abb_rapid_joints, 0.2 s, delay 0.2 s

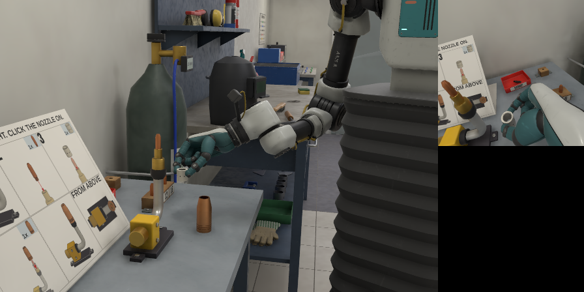R joints -21 16 110 -36 -54 129, 396 -390 944, 77 4 -64, 5 -100 0, 9, tips 15 30 124, 16 65 125, 6 45 63, -10 42 56, -22 41 51. Torso joints 462. Base. Camera 1182 364 1256, -75 -62 -23, -64 77 2
MoveAbsJ [-20.5,16.4,110.0,-36.3,-53.6,129.1], vmax, fine, tool0;
g_MoveTo 9.4;
Set_thumb [15.2,30.3,124.1];
Set_index [15.5,64.6,125.3];
Set_middle [6.5,44.9,63.0];
Set_ring [-10.1,42.2,56.2];
Set_little [-21.7,41.1,51.4];
Set_torso [462.4];
Set_base [0.0,0.0,0.0];

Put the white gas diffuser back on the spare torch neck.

MoveAbsJ [-13.2,21.3,121.4,-23.6,-66.8,115.8], vmax, fine, tool0;
g_MoveTo 0.0;
Set_thumb [16.0,40.7,121.5];
Set_index [16.4,54.3,122.6];
Set_ring [-10.2,42.4,55.8];
Set_little [-21.3,41.2,51.5];
Set_base [0.0,-0.1,0.0];
